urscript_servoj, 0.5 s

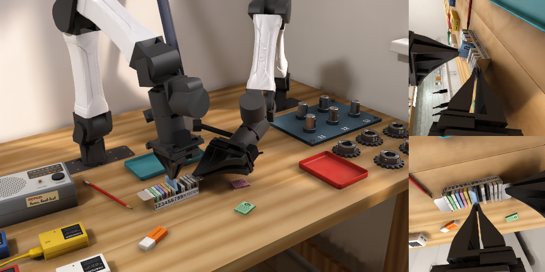R joints 15 1 117 51 89 13, 322 -218 859, 18 7 -98, -4 100 6, 5. L joints 49 31 125 -41 68 78, 312 -148 831, 26 -88 -40, -9 39 -92, 6. Camera 1063 -596 1347, -76 48 -44, 54 84 -3
servoj([0.2540, 0.0232, 2.0377, 0.8904, 1.5497, 0.2261]) # right
rq_move(239) # right
servoj([0.8537, 0.5463, 2.1743, -0.7084, 1.1818, 1.3676]) # left
rq_move(234) # left

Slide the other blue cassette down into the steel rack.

servoj([0.2284, 0.2381, 1.8652, 1.0355, 1.5080, 0.1989]) # right
rq_move(255) # right
rq_move(246) # left
